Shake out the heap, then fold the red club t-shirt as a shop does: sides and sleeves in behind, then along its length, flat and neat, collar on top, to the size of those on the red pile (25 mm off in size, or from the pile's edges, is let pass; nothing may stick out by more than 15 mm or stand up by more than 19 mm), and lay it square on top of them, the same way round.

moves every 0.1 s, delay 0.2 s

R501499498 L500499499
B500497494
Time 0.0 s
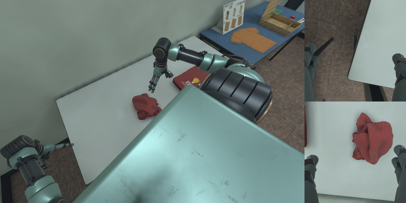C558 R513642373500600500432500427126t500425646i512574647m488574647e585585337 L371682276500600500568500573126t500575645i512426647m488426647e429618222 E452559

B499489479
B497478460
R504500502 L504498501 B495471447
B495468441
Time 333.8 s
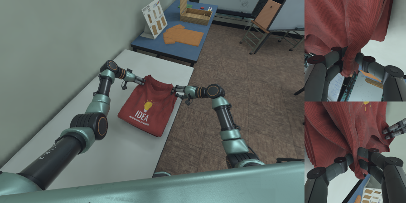C553 R535641370429555544445418514004t500489645i512511646m488510646e585622266 L485641394565570530433535565001t500507642i512489646m488489646e447599296 E494554

R496498491 L496499491 B508495500
R496499490 L496499490 B509495500
R495499489 L495499489 B509494501
R495499489 L496498488 B510494501
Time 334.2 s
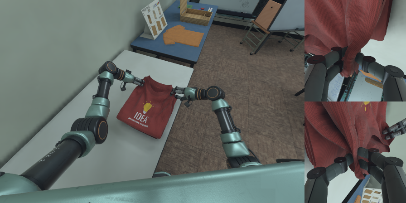C553 R534640367429555544445418514004t500489645i512511646m488510646e585623263 L484640392565570530433535565001t500507642i512489646m488489646e446602294 E494554

R495499487 L495498487 B510493500
R495499487 L495499487 B511493500
R494500486 L494499487 B512493501
R493499486 L494499486 B513492501
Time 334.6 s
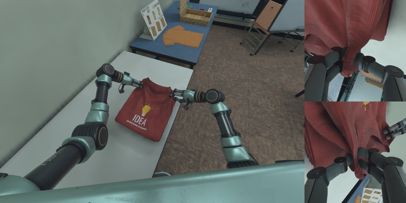C553 R532640362429555544445418514004t500489645i512511646m488510646e584624259 L482640387565570530432535565001t500507642i512489646m488489646e446607290 E494554

R493499485 L493500485 B513491501
R493499484 L493499484500501500500 B514491500
R494499483 L493499484 B514492500
R493499484 L493499484 B515491501
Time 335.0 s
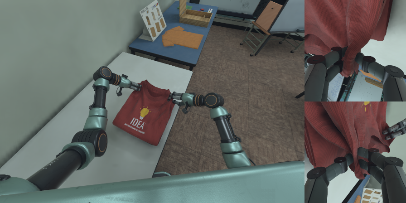C553 R530641357429555544445418514004t500489645i512511646m488510646e584625254 L480640382565569530433535565001t500507642i512489646m488489646e445611285 E494554

R492499484 L493499484 B515491501
R492499483 L493499483 B515490501
R493499483 L493499484 B515491501
R493499482 L492499483 B515491501
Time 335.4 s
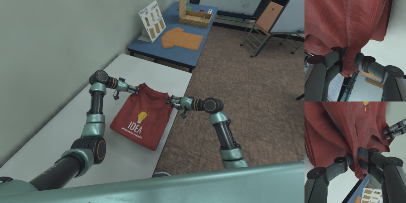C553 R527641351429555544445418514004t500489645i512511646m488510646e582626248 L477640375565570530433535565001t500507642i512489646m488489646e444615280 E494554

R493498482 L493499482 B515491501
R492499484 L493500483 B515490500
R493499483 L493499484 B515490501
R493499483500501500500 L493499484 B515490501
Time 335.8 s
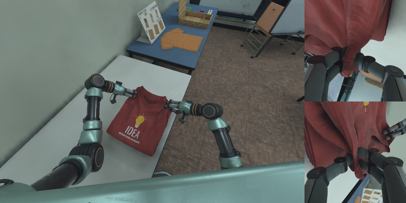C553 R524640344429555544445418514004t500489645i512511646m488510646e580627242 L474640369565570530433535565001t500507642i512489646m488489646e442619274 E494554

R493500484 L493499484 B515491501
R492499484 L493499484 B515491500
R493499484 L492499484 B514492501
R493499485 L493499485 B513492501
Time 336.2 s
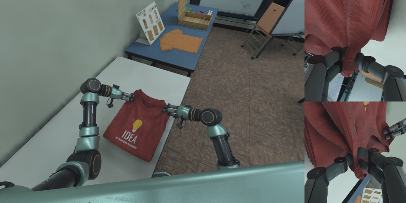C553 R521641337430555545445418515004t500489645i512511646m488510646e575627235 L471640362565570530433535565001t500507642i512489646m488489646e439622268 E494554

R494499485 L494499485500501500500 B513492501
R494499485 L494499486 B513492500
R495500486 L495499487 B512492500
R495499488 L495499488 B512493501
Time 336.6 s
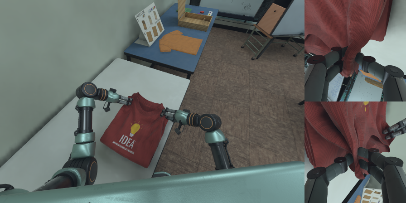C553 R518640331430555545445418515004t500489645i512511646m488510646e571627229 L468640356565570530433535566001t500507642i512489646m488489646e437624263 E494554

R494499487 L495499488 B511493501
R495499488 L495499488 B510494501
R495499489 L495499489 B509494500
R496499490 L496499490 B509495500
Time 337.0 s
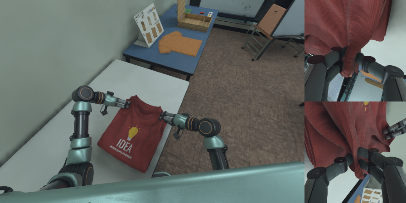C553 R515641326430555545445418515004t500489645i512511646m488510646e566626223 L465640351565570529433535566001t500507642i512489646m488489646e433625259 E494554

R497499491 L497499492 B508495500
R497499492 L497499493 B507496501
R497499493 L497499493 B506496501
R497499494 L498499494 B505497500
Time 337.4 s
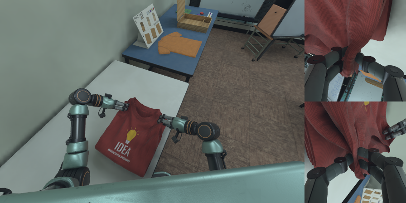C553 R514641323430555545445418515004t500489645i512511646m488510646e562625219 L464640348565570529433535566001t500507642i512489646m488489646e431626256 E494554

R498499495 L498499495 B504497500
R499499496 L499499496 B503498500
hold
R500499498 L500499498
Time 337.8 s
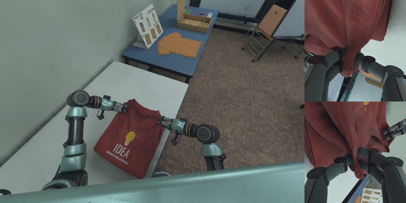C553 R513641320430555545445418515004t500489645i512511646m488510646e558624216 L463640345566570529433535566001t500507642i512489646m488489646e430626254 E494554

hold
hold
hold
hold
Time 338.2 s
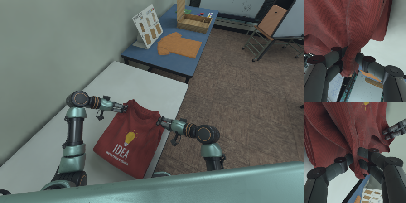C553 R512640320430555545445418515004t500489645i512511646m488510646e558624216 L463640345566570529433535566001t500507642i512489646m488489646e429626253 E494554

R501501501499500500500 L501501502498501500500
R502503503 L502503504495501500500
R503504505499500500500 L503503505494501501500
R504504505498501499500 L503503506493502501500
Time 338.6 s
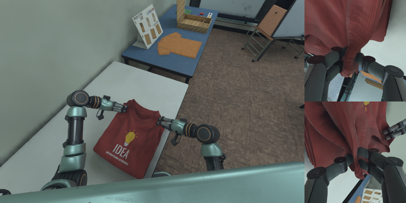C553 R513641320430556544445418516004t500489645i512511646m488510646e558624216 L463641346566570527434536566001t500507642i512489646m488489646e429626254 E494554

R503504504 L503503505493502501500
R502503504498500500500 L503503505494502501500
R502503504498500500500 L502503505494501501500
R503504505 L502504505494501501500
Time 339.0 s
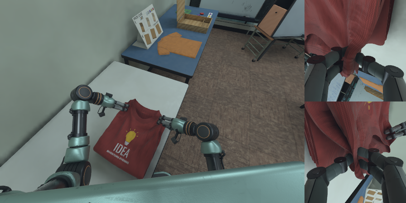C553 R514643322431557543444419518004t500489645i512511646m488510646e560625219 L464643348566573519435542563001t500507642i512489646m488489646e432624261 E494554

R503504504499501499500 L503504505494502500500
R503504504499501499500 L503503505494502500500
R503504504498500500500 L502503505494501501500
R503504505498500500500 L502504505494501501500
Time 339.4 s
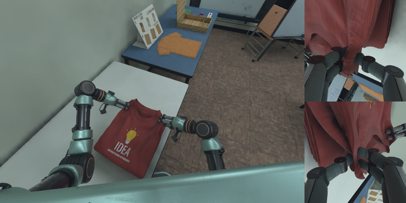C553 R515645324431559543444420520004t500489645i512511646m488510646e562626221 L465645350566575510436547561001t500507642i512489646m488489646e434622267 E494554

R503504504498500499500 L502505505493501500500
R502505503498500499500 L502505504493501500500
R502506503497500499500 L502505504493501501500
R502506502497501499500 L502506504493501501500
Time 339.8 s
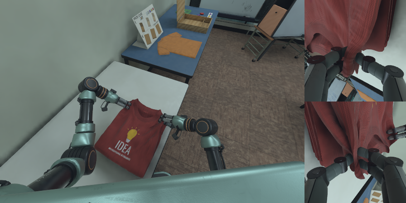C553 R516647326432561541443421522004t500489645i512511646m488510646e564627224 L466647352565576502437553557001t500507642i512489646m488489646e435619273 E494554

R502506502497501498500 L502506504493501501500
R502506503498500498500 L502506503493501501500
R502506504498500499500 L501506504493501500500
R502506503498500499500 L501506503493501500500
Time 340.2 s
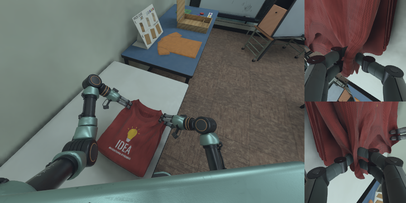C553 R517650328433564539442423526004t500489645i512511646m488510646e564627227 L466650354564576493437558552001t500507642i512489646m488489646e436616278 E494554

R502507501498500499500 L501506503494501501500
R501506500498500499500 L501506501494500501500
R501506500498500499500 L501506501494500500500
R501505500498500498500 L500506500494500500500
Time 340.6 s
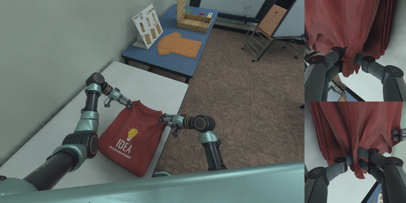C553 R517653329434565537441424528004t500489645i512511646m488510646e565628229 L467653355564576485438562548001t500507642i512489646m488489646e437612284 E494554

R501506500 L500506501495500501500
R501505500499501499500 L500505500495500501500
R500503499 L500502500
R500501499
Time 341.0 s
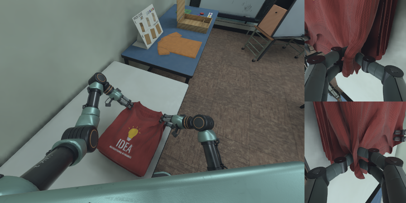C553 R518656329435568535439426530004t500489645i512511646m488510646e564628230 L467656355563575478437565542001t500507642i512489646m488489646e437608288 E494554

L500499499500500500500
hold
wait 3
R501500500 L501500500
hold
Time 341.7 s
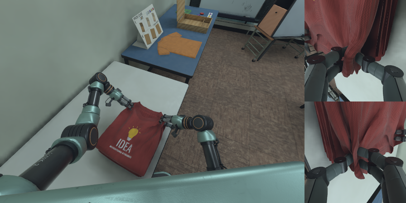C553 R518657329436568535439427531004t500489645i512511646m488510646e564628230 L467656356563574477437566541001t500507642i512489646m488489646e437606290 E494554

hold
R500499499
hold
hold
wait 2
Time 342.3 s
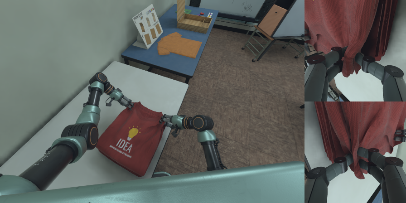C553 R518657329436568535439427530004t500489645i512511646m488510646e564628230 L467657356563574477437566541001t500507642i512489646m488489646e437606290 E494554

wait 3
R500500497 L499500497
R499501496 L498501496
R500501496t500508496i500494497m500494497 L497500497t500486493i500516493m500516493
R502500497t500500499i500501500m500501500 L496499499t500500501i500503498m500503498
R505500496t500491501i500509501m500509501 L495500501t500513503i500492500m500493500
